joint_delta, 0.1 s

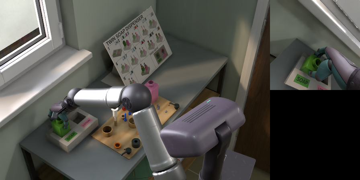R joints 30 43 15 78 -7 23 -6, 680 -188 99, 1 0 -100, 98 -18 1, 50, tips 16 13 124, 25 78 125, 6 78 124, -11 43 56, -22 41 51. Torso joints 607. Base. Camera -155 716 1354, 34 -66 -67, -89 -45 -1

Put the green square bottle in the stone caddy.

R499507499506499494499486t506559472i496468490m499469488r500500500l500500500 T499 B500500500
